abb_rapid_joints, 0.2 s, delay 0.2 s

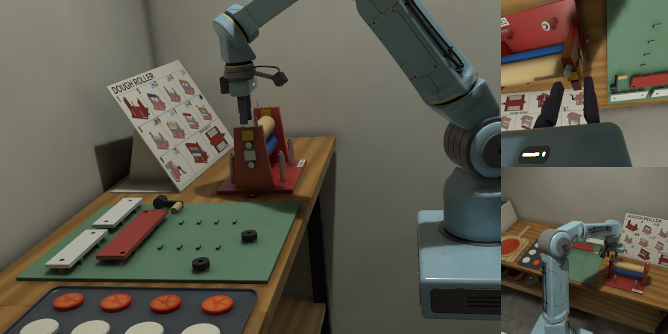R joints -22 28 -48 96 2 77 -56, 542 -96 180, 1 0 -100, -3 100 0, 32. Torso joints 497. Base. Camera 189 1203 469, 25 -93 -29, -97 -23 -11
MoveAbsJ [-22.4,28.4,-48.3,96.4,1.9,76.8,-56.0], vmax, fine, tool0;
g_MoveTo 32.3;
Set_torso [496.8];
Set_base [0.0,0.0,0.0];

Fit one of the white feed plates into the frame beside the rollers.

MoveAbsJ [-19.9,33.5,-41.5,88.4,3.0,76.7,-69.1], vmax, fine, tool0;
Set_torso [498.2];
Set_base [0.0,0.2,0.0];
